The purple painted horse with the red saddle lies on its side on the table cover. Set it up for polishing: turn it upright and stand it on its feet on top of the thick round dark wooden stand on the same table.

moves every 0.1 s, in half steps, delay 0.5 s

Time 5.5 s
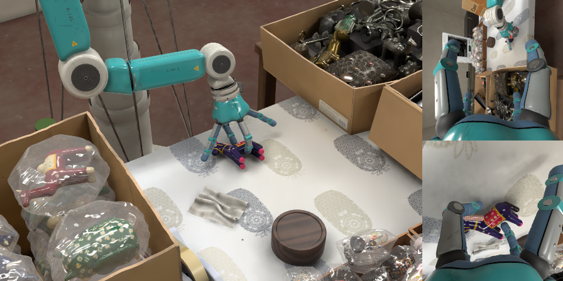C543 R513762524525593474547465419048t500470622i596500608m500531623r405500610e431703517 L532684612494544411412540526126t500573623i573500623m500427623r427500623e490690707

R500496500t500505500m500495500r498500498
Rt500505500m500495500
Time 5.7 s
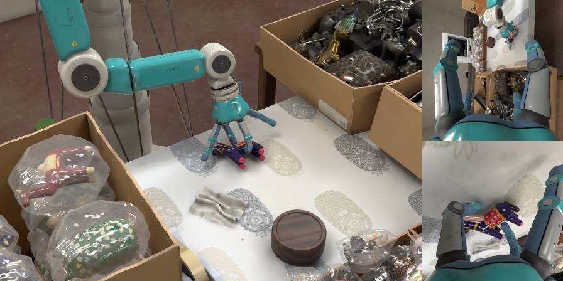C543 R513762524525593474547465419047t500471623i596500608m500531623r405500610e431703517 L532684612494544411412540526126t500573623i573500623m500427623r427500623e490690707

Rt500505500m500495500
R500498500t500505500m500495500
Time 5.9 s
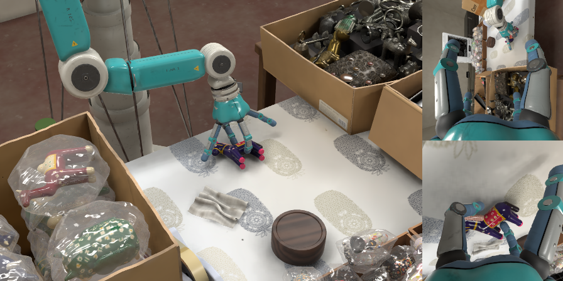C543 R513762523525593474547465419041t500473623i596500608m500527623r406500610e431703516 L532684612494544411412540526126t500573623i573500623m500427623r427500623e490690707

Rt500505500m500501500
Rt500505500m500501499
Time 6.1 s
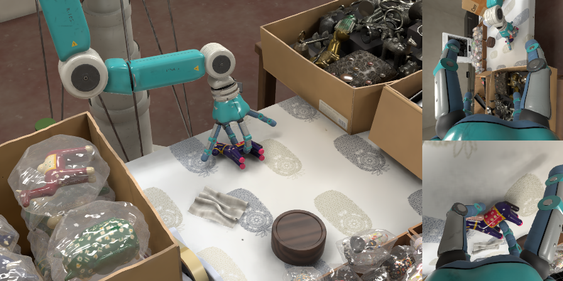C543 R513762523525593473547464419035t500476623i596500608m500525623r406500610e431703516 L532684612494544411412540526126t500573623i573500623m500427623r427500623e490690707

Rt500504498m500491497r498500498
Rt500513492i497500503m500474487r501500500
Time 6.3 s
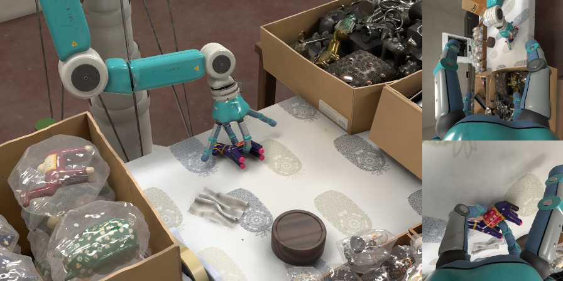C543 R513762523525593473547464419030t500479623i596500608m500523623r406500610e431703516 L532684612494544411412540526126t500573623i573500623m500427623r427500623e490690707

Rt500522485i495500504m500463476r503500502
Rt500525482i495500504m500462472r504500503
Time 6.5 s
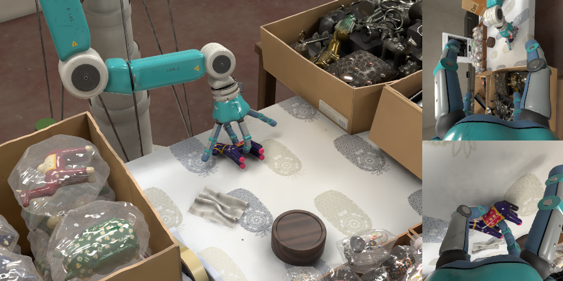C543 R513762523525593473547464419027t500482623i596500608m500522624r406500610e431703516 L532684612494544411412540526126t500573623i573500623m500427623r427500623e490690707

Ri495500504r504500503
Rt500524483i495500504r502500502
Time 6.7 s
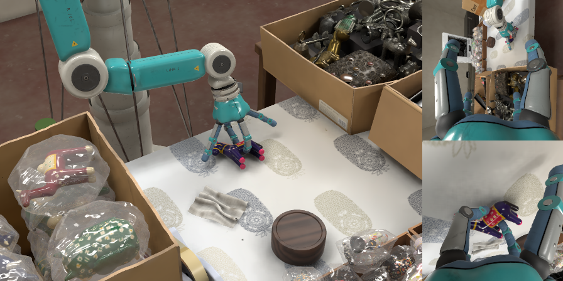C543 R513762523525593473547464419025t500484623i596500608m500523623r406500611e431703516 L532684612494544411412540526126t500573623i573500623m500427623r427500623e490690707

Ri495500504r501500501
Rt500523484i494500504
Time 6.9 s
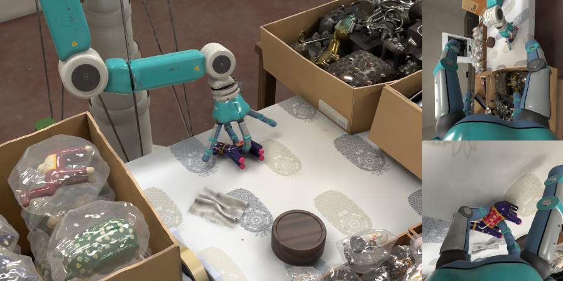C543 R513762523525593473547464419022t500485622i594500610m500520623r409500613e431703516 L532684612494544411412540526126t500573623i573500623m500427623r427500623e490690707

Ri494500504r501500500
R500494500
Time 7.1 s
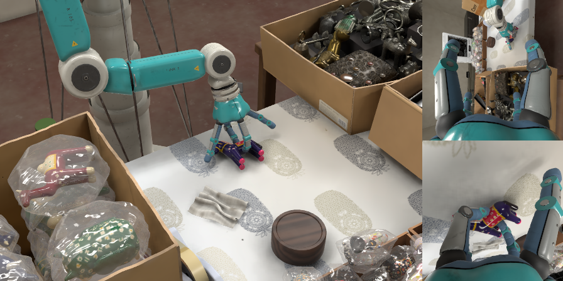C543 R513762523525593473547464419021t500485621i591500613m500520622r413500616e431703516 L532684612494544411412540526126t500573623i573500623m500427623r427500623e490690707

R499482498i495500503
R500464497502502499500
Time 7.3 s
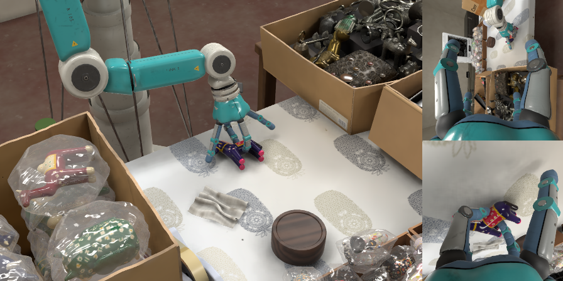C543 R513762523525593473547464419021t500485621i588500615m500520622r414500617e431703516 L532684612494544411412540526126t500573623i573500623m500427623r427500623e490690707

R503444490508510494500
R506428481515518487500e487496482
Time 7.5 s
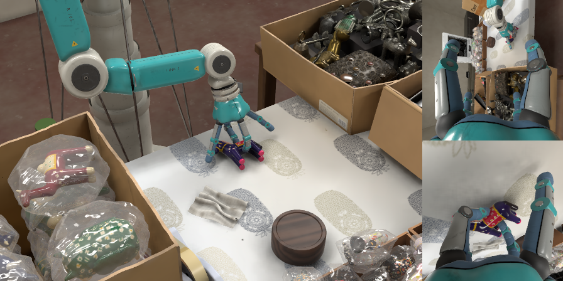C543 R513762523525593473547464419021t500485621i585500617m500520622r415500617e431703516 L532684612494544411412540526126t500573623i573500623m500427623r427500623e490690707

R509426469525528480500
R511430460532536476500
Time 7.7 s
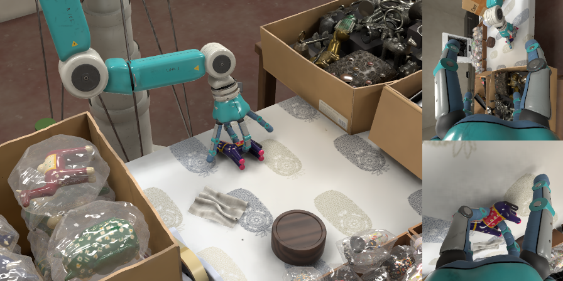C543 R513761523525593473547464419021t500485621i582500619m500520622r418500620e431703516 L532684612494544411412540526126t500573623i573500623m500427623r427500623e490690707

R513440456534538475500
R514450455534540473500
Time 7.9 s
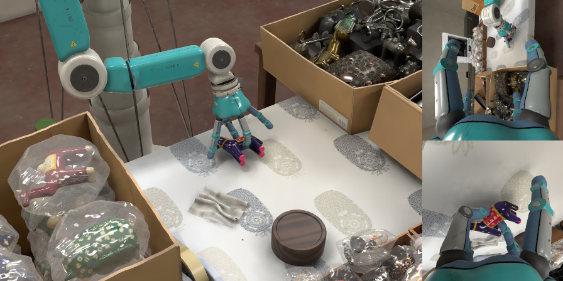C543 R514755522526593475544466417021t500485621i580500620m500520622r419500620e430703515 L532684612494544411412540526126t500573623i573500623m500427623r427500623e490690707

R516458454534540473500
R516464454534540473500
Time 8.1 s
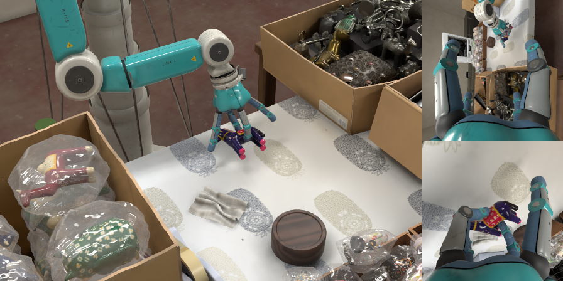C543 R515747519531593481533471410021t500485621i580500620m500520622r419500620e428703513 L532684612494544411412540526126t500573623i573500623m500427623r427500623e490690707

R518470453534540473500
R515474452534540473500
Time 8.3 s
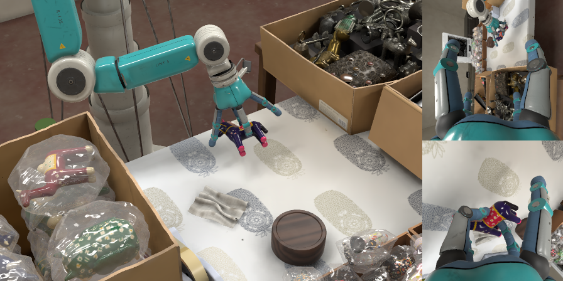C543 R516740515537592488517481403021t500485621i580500620m500520622r419500620e425703513 L532684612494544411412540526126t500573623i573500623m500427623r427500623e490690707

R515478452534538473500
R516482454534538473500
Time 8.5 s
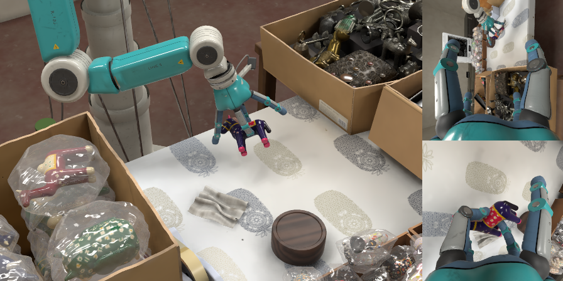C543 R518736510545589494500493400021t500485621i580500620m500520622r419500620e423704514 L532684612494544411412540526126t500573623i573500623m500427623r427500623e490690707

R518484453533540474500e500504520
R518486453533540474500
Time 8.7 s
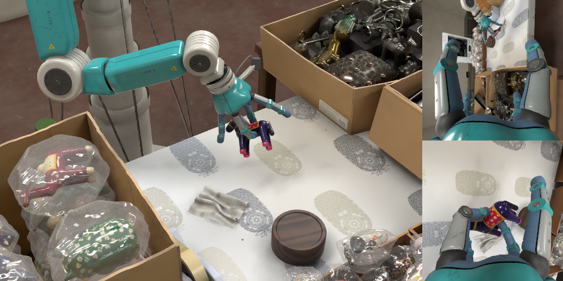C543 R520732504554584498485507401021t500485621i580500620m500520622r419500620e422704516 L532684612494544411412540526126t500573623i573500623m500427623r427500623e490690707

R516488451534540473500
R516492451534540473500
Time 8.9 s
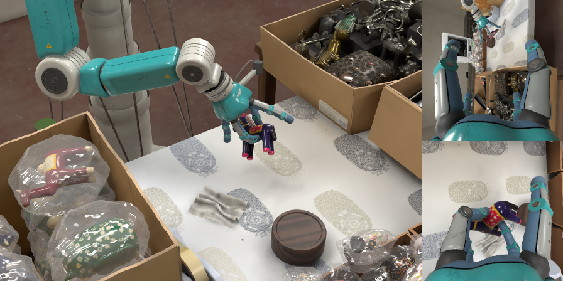C543 R522730499562578500472522407021t500485621i580500620m500520622r419500620e421705518 L532684612494544411412540526126t500573623i573500623m500427623r427500623e490690707

R518494450533540474500
R520496449533538474500
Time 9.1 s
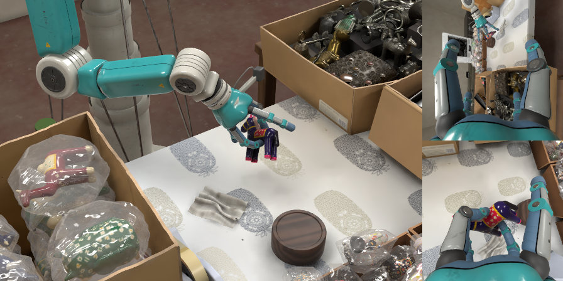C543 R524728494570571500462537416021t500485621i580500620m500520622r419500620e421705521 L532684612494544411412540526126t500573623i573500623m500427623r427500623e490690707

R520498446534538473500
R522502445534540473500
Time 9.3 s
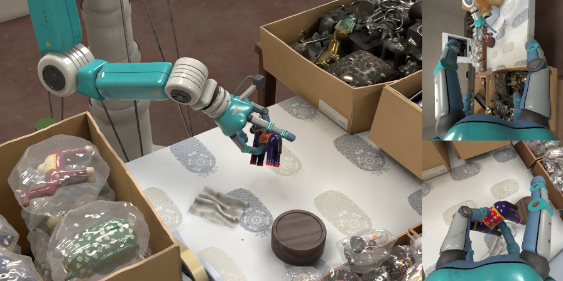C543 R526727488577564498454552428021t500485621i580500620m500520622r419500620e422706523 L532684612494544411412540526126t500573623i573500623m500427623r427500623e490690707

R522508442534540473500
R524512441533540474500
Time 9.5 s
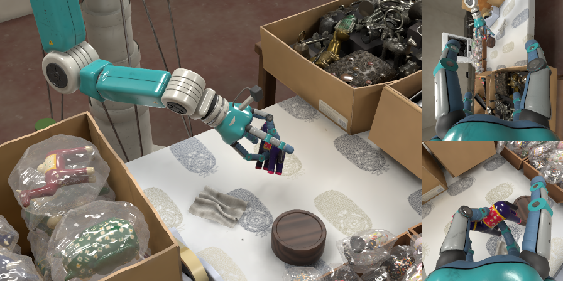C543 R529727483582556493450566443021t500485621i580500620m500520622r419500620e425706526 L532684612494544411412540526126t500573623i573500623m500427623r427500623e489690707

R522518442530536476500
R521524448526530478500
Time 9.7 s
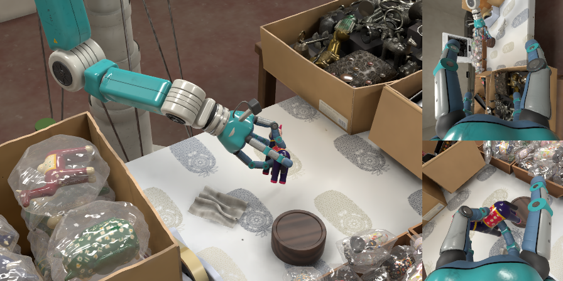C543 R531727476587549488451577460021t500485621i580500620m500520622r419500620e428706528 L532684612494544411412540526126t500573623i573500623m500427623r427500623e489690707

R515526457519524486500
R510522470513516491500
